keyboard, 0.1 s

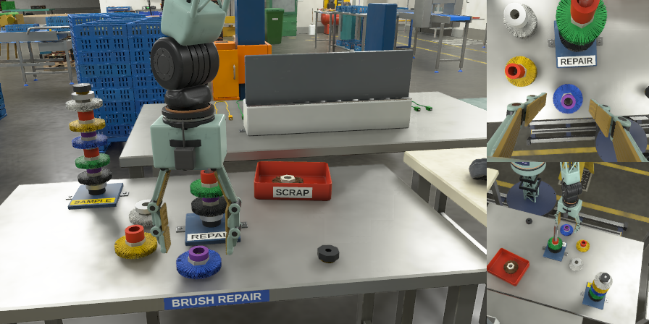R -97 440 753, 0 100 0, 100 0 -8, 112. Camera 505, -1 35 94, 100 2 0

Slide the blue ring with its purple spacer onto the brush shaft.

> f10
